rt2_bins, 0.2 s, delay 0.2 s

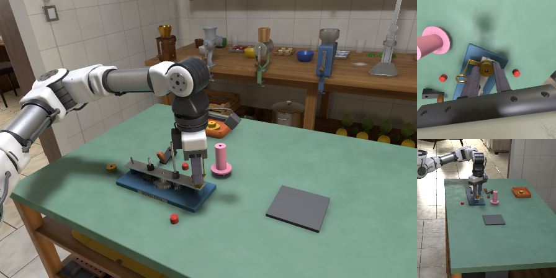R 561 -259 69, 0 0 -100, -90 -43 0, 27. Base. Camera 51 -495 458, 82 33 -47, 34 -94 -6

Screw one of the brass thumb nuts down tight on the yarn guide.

0 128 128 128 128 128 127 158 128 128 128
